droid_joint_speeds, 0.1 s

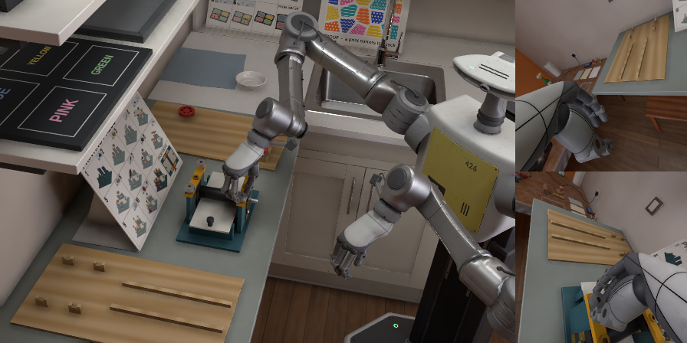R joints 98 92 -105 134 59 -52 71, 575 -324 141, -1 -1 -100, 100 9 -1, 18, tips 16 33 134, 26 70 136, 6 65 133, -11 46 61. L joints 82 50 -63 140 62 -101 101, 526 57 183, 0 -1 -100, -100 2 0, 30, tips 15 -28 134, 25 -74 135, 7 -73 135, -11 -74 131. Torso joints 727. Base. Camera 1345 788 1235, -47 -64 -60, -83 56 6

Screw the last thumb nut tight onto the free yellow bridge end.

[0.05, -0.61, 0.10, 0.04, 0.18, -1.67, 2.35, 0.97, 0.000, -0.011, 0.009, 0.000, 0.000, 0.000, 0.000, 0.013, -0.001, 0.000, 0.009, -0.007, -0.02, -0.01, -0.02, -0.01, -0.03, 0.01, 0.00, 0.72, 0.000, 0.000, 0.000, 0.000, 0.000, 0.000, 0.000, 0.000, 0.000, 0.000, 0.000, 0.000, 0.011, 0.000, 0.000, 0.00]
